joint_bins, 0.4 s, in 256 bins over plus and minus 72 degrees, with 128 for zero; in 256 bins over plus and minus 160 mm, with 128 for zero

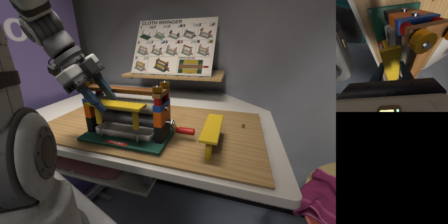R joints -53 -3 139 -39 55 154, 324 157 139, 37 -37 -85, 91 32 26, 44. Torso joints 380. Camera 41 -282 299, 73 58 -36, 62 -79 -2

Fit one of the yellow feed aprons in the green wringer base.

128 131 131 124 122 134 76 128
